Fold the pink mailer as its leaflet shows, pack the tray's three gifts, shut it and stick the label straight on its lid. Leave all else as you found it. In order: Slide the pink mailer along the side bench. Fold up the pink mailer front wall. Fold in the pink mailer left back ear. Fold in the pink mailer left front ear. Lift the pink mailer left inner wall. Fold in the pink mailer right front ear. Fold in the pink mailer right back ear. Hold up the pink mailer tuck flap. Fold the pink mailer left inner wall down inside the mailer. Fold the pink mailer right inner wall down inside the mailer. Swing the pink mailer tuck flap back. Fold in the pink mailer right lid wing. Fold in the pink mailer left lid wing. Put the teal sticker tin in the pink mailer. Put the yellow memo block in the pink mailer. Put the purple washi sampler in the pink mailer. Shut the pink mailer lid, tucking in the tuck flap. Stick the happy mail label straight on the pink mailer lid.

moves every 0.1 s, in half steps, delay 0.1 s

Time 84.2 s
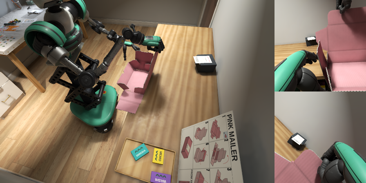C552 R525635426540592501591460502000t521544580i518548625m506544574r490540566l478539560e423651393 L481675467529576441406535499096t515512623i521394624m504394626r488393622l472396602e402669566

L497516477501498462500i501500500e453526473
L498514480500500468500
L497512485501500475500
R492510502498500496500 L504506489501498487500
R480510507498500492500 L510502490502498497500i501501500
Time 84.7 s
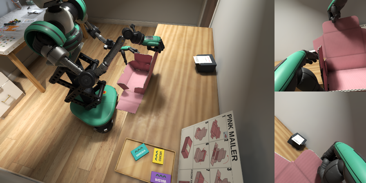C552 R525635426540591501591460502000t521544580i518548625m506543574r490540566l478539560e422652393 L481678462551564443421561498096t515512623i521394624m504394626r488393622l472396602e391676559

R472508509495500488500 L523496488502496504500i501502500
R471508511496500486500 L531494486503494506500i501502501
R480510507 L537490484505494507500i500504501
R491510504 L538488485505496507500t501498501i500499500r500503500l500501501
R500512500500502500500 L533486487504498505500t501493502i500499499m500502500r500505500l500502501
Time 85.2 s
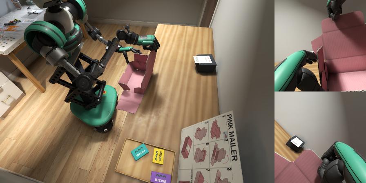C552 R519634428549587499587451504000t521544580i518548625m506543574r490540566l478539560e418656391 L487677459552567446419559496096t515513623i521396625m504394626r488393622l472396602e396676554

L527490490503498502500t501494502i500497499m500501500
L516496493t500493502i500501501m500504500r500504500l500503502
Rt500501501 L509500496502500501500t500496501i500501501r500503500
Lt500498501i500501501m500502500
L503500499
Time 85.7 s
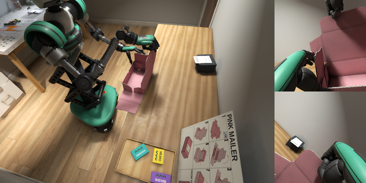C552 R519634428549587498587451503000t521544580i518548625m506544574r490540566l478539560e418656391 L492675457550569448418557497096t515509624i521395624m504397626r488399622l472400604e402676551

Rm501497499
Lt500498501i501499500
L503502499500500496500
L500502500499498490500e489504498
L498502499503498483500t500499501m500499500
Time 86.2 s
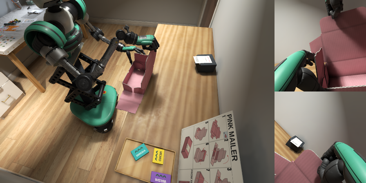C552 R519634428549587498587451503000t521544580i518548625m507543574r490540566l478539560e418656391 L492675457552568448420559496096t515511623i521395625m504398626r488400622l472400605e401676551

L495502493510502478500t500499500m500498500r500497500l500498499
L496502486518506480500t500499500m499500500
L498500483527512485500t500495502i500502501m500502500r500501500l500501500
Rm500498499 L499502481532514493500t500493502i500503501m500503500
L499504481534516497500t500491503i500505502m500504500l500502501
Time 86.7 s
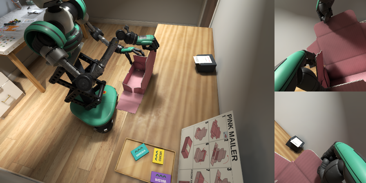C552 R519634428549587498587451503000t521544580i518548625m507543574r490540566l478539560e418656391 L491675455559568456429569512096t515512623i520396625m504398626r488400622l472401605e403675552

L499508481534514501500t500490503m500504500r500504500l500502501
L501510482534516506500
L501512482533514510500i501504501m500502500l500502501
L503514486531512513500t500494501m500502500r500502500e558468499
L505516487529510517500l500501501
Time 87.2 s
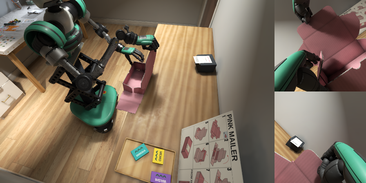C552 R519634428549587498587451503000t521544580i518548625m506544574r490540566l478539560e418656391 L490676452552580469429560536090t515506625i520399626m504402625r488404622l472403606e413670553

Rm500497499 L506516490530508520500t500495501i501503501
L505516491528506520500t500495501i500503501m500502500r500502500l500502501
L504514493522504517500i500504501
L503512495516502512500i500503500
hold
